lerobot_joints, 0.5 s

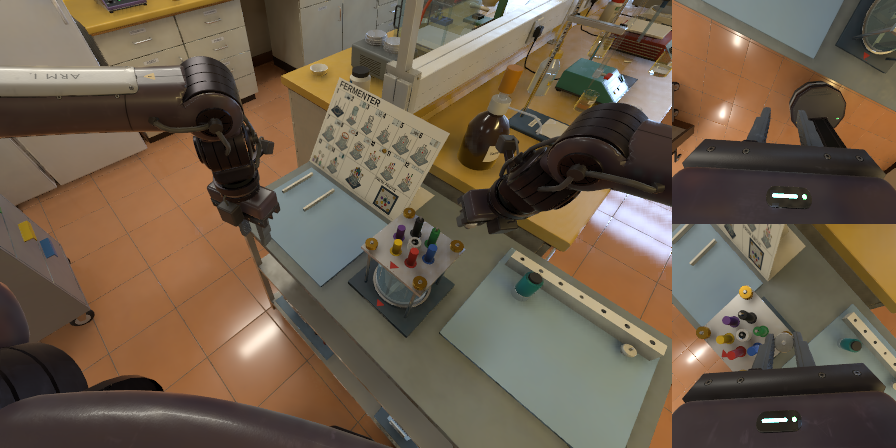R joints 104 38 -109 101 -58 -7 129, 577 -115 282, 39 16 -91, 39 -92 0, 26. L joints 120 59 -125 115 -76 10 -48, 430 278 272, 0 0 -100, -19 -98 0, 37. Torso joints 825. Base. Camera 129 23 750, 60 18 -78, 29 -96 0
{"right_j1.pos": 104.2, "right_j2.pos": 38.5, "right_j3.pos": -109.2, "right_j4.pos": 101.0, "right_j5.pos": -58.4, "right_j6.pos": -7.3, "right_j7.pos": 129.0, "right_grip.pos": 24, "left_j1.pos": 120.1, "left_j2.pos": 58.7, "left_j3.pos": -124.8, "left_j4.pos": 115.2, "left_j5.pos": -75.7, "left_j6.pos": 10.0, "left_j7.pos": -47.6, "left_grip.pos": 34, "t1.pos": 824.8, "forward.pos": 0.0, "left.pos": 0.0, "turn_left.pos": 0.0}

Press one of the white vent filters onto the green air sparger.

{"right_j1.pos": 103.7, "right_j2.pos": 31.3, "right_j3.pos": -108.5, "right_j4.pos": 97.1, "right_j5.pos": -56.8, "right_j6.pos": -4.1, "right_j7.pos": 124.9, "right_grip.pos": 0, "left_j1.pos": 120.2, "left_j2.pos": 58.7, "left_j3.pos": -124.7, "left_j4.pos": 115.3, "left_j5.pos": -75.7, "left_j6.pos": 10.0, "left_j7.pos": -47.6, "left_grip.pos": 34, "t1.pos": 824.2, "forward.pos": 0.0, "left.pos": -0.1, "turn_left.pos": 0.0}
